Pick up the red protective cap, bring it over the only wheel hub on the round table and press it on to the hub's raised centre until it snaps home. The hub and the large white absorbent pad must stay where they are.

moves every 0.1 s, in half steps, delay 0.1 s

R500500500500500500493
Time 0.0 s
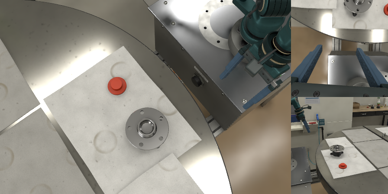C571 R547668309470594483446498584080

R490498500500504504500
R474498498498508508488
R448496498498516514500
R424492500498524522494
R408490502496528528500
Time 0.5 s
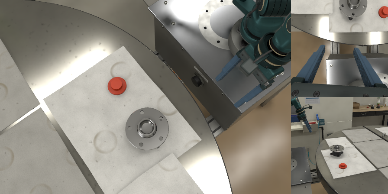C571 R542668308464592485451496587060

R400488502496530530500
R396488506496530532500
R392486508496530532500
R390486512494528534500
R386488514494528534500
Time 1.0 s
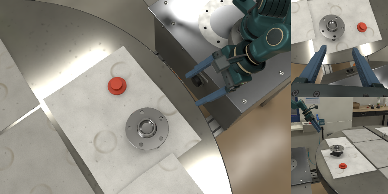C571 R520665310442581493474490596060

R382494518494526534500
R376502522494526534500
R376514526494522532500
R380528530494520528500
R390546536494516520500
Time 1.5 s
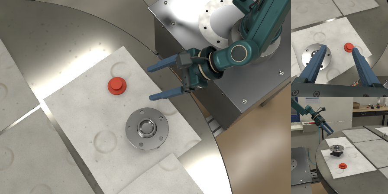C571 R494666314424565503495490599060

R402564540494512514500
R418582546494508504500
R434596548492506498500
R450606550492506492500
R464614552490506488500
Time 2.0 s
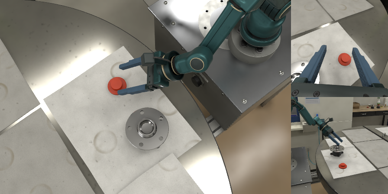C571 R475681324421561507504494600060

R476614548490506486500
R484610544492506486500
R490592532494504488500
R492566520496502492500
R496540510
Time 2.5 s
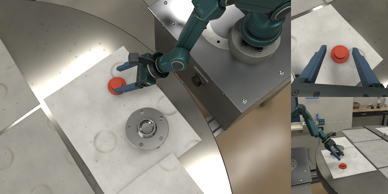C571 R470705333428569506508499600060

hold
hold
hold
R498502500
R494510500
R490522502
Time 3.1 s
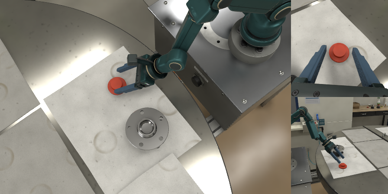C571 R469708333428569506508500600060

R486532504
R484538504500500500489
R488532502
R492524502
R496512500
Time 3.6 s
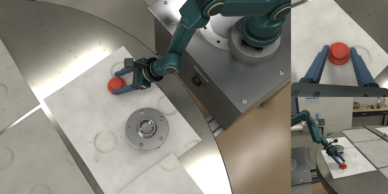C571 R467714334428569506508500600049

R498506500
hold
R500500500500500500460
R500500500500500500460
R500500500500500500460
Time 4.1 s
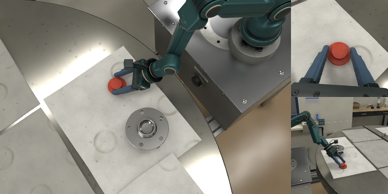C571 R466716334428569506508500600037

R500500500500500500490
R500496500500500500490
R496482506500500500490
R494462510
R490440516
R488420520
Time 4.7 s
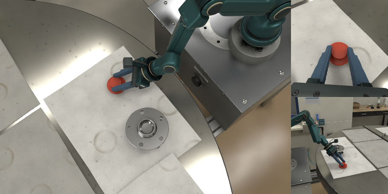C571 R466713335428569506508500600035

R488406520
R490404516
R492416510
R496434506
R498460502
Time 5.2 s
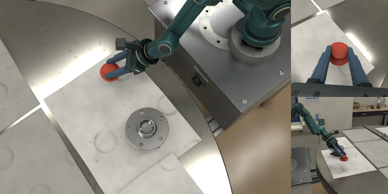C571 R463694338428569506508500600035

R500480500
hold
hold
hold
R512498482500498500500
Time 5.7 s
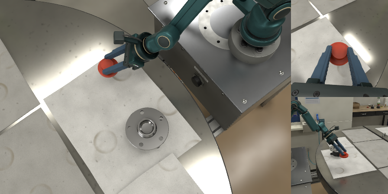C571 R463689339428569506508500600035

R526498460500494500500
R542496432500490500500
R554496412500486500500
R562498400500482500500
R566500396500480500500
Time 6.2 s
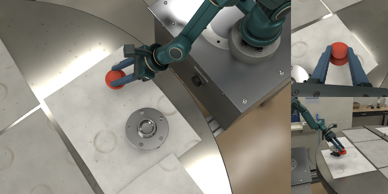C571 R471689327428569502502499600035

R566502396498478500500
R568504396498478498500
R566506396500480498500
R564510400500484498500
R552512420500488500500
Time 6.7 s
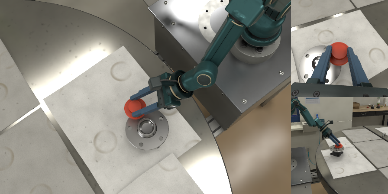C571 R485689304428569491487499599035

R536514444
R518514470
R508514488
hold
hold
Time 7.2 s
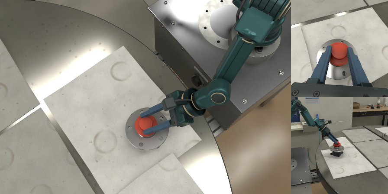C571 R491692295429569488483500599035

hold
R500502500
R500504498
R500508498
R502512498
R500514498
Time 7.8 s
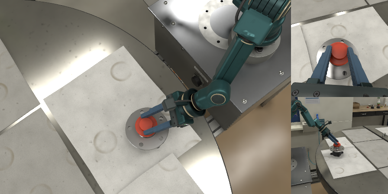C571 R491693295429569488483500599035

R500514500
R500512500
R500512500
R500512500
R500514500
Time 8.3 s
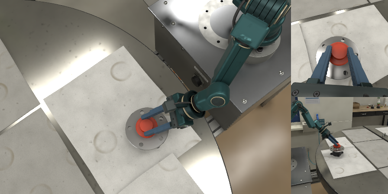C571 R491696295429569488483500599035

R500516500
R500500500500500500500
R500500500500500498500
hold
hold
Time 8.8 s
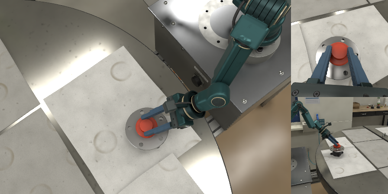C571 R491696295428569488483500599035

hold
hold
R500500500500500498500
R500498500
hold
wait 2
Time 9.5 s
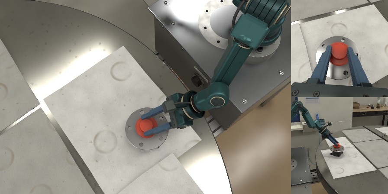C571 R491696295429569488483500599035

R500498500500500500514
hold
hold
hold
R504494500500500500517
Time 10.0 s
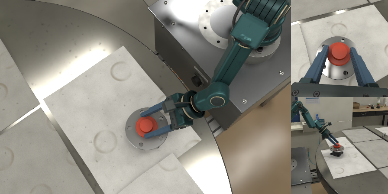C571 R491696295429569488483500599049

R510482502
R522460504500500500507
R536436506
R548420508500500500507
R556414510
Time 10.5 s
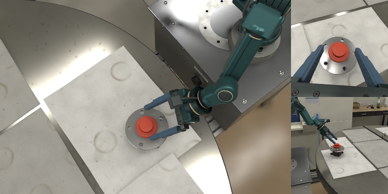C571 R495688295429569488483500599080

R554426510
R542446508
R526468506
hold
R504494502
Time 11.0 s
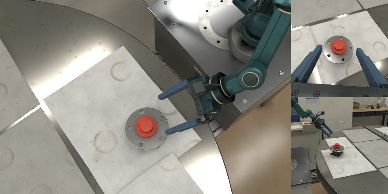C571 R505675297429569487483500599080

hold
hold
hold
hold
hold
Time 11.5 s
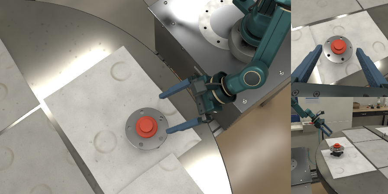C571 R505675297429569488483500599080

hold
hold
hold
hold
hold
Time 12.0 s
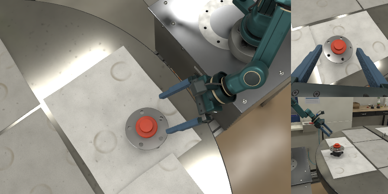C571 R505675297429569488483500599080

done
